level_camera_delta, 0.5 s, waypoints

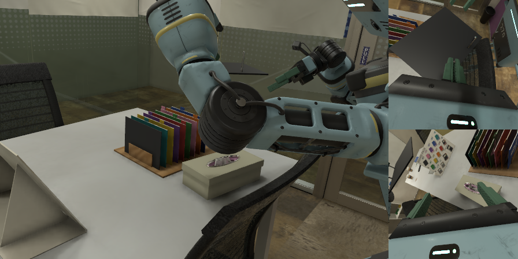R 279 218 1081, -84 50 -20, 4 43 90, 110. L 52 110 831, 49 71 51, 72 0 -70, 4. Base. Camera 576, 2 34 94, 100 -7 0

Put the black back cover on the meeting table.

R500500500 L500499500500500500496 B486422535
